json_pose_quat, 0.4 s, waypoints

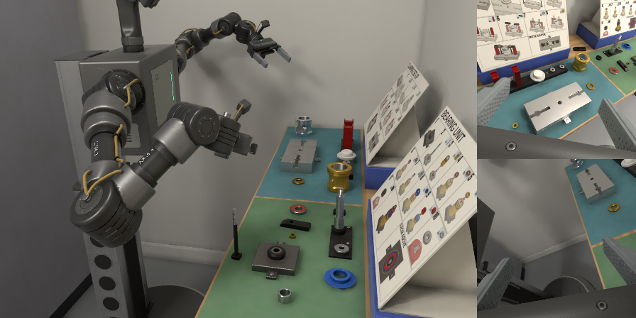R 370 -232 244, -3 91 -42, 95 -10 -28, 110. L 461 405 348, 63 -61 -48, -71 -70 -5, 110. Base. Camera 527 -1235 608, -13 92 -37, 99 12 -4
{"right": {"position": [0.370, -0.232, 0.244], "rotation": [0.442, -0.674, -0.504, -0.310], "gripper": 0.110}, "left": {"position": [0.461, 0.405, 0.348], "rotation": [0.175, 0.788, -0.346, 0.477], "gripper": 0.110}, "base": [0.000, 0.000, 0.000]}

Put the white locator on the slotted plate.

{"right": {"position": [0.371, -0.232, 0.244]}, "left": {"position": [0.562, 0.337, 0.260], "rotation": [0.265, 0.851, -0.244, 0.381]}}
